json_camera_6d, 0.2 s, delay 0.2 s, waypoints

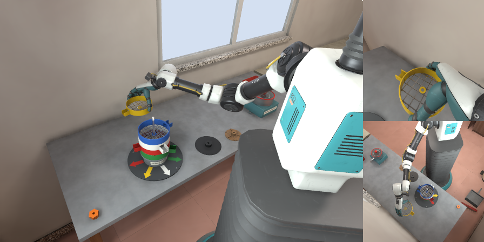R -209 -80 1122, -29 90 31, -79 -41 46, 96, tips 16 -22 117, 21 119 116, 4 118 119, -13 115 116, -28 108 99. Base. Camera 790, 3 -78 -63
{"arm": {"position": [-0.209, -0.080, 1.122], "rotation": [-0.546, 0.111, -0.831, -0.786, -0.412, 0.461], "gripper": 0.096, "thumb": [0.016, -0.022, 0.117], "index": [0.021, 0.119, 0.116], "middle": [0.004, 0.118, 0.119], "ring": [-0.013, 0.115, 0.116], "little": [-0.028, 0.108, 0.099]}, "base": [0.000, 0.000, 0.000]}

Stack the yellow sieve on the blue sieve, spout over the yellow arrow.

{"arm": {"position": [-0.216, -0.091, 1.020], "rotation": [-0.324, 0.191, -0.926, -0.927, -0.261, 0.271], "gripper": 0.096, "thumb": [0.012, -0.017, 0.119], "index": [0.020, 0.108, 0.120], "middle": [0.006, 0.108, 0.122], "ring": [-0.013, 0.113, 0.117], "little": [-0.028, 0.108, 0.099]}, "base": [0.000, 0.000, 0.000]}
